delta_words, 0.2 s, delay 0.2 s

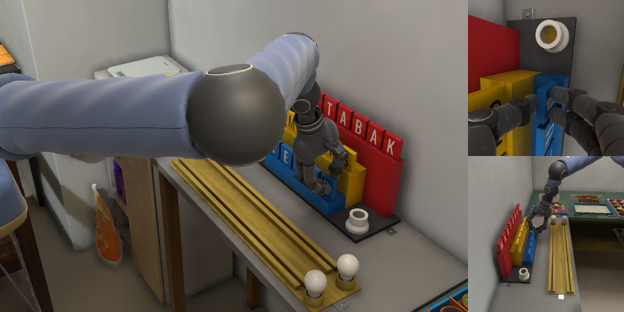R 212 751 1056, 30 93 20, -79 36 -49, 11, tips 0 -19 178, 15 14 177, -15 15 177. Camera 841, 0 54 84, 100 0 0

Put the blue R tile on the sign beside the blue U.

R right 1 up 7 tipaway 0 open 9t500496500i500505500m500504500
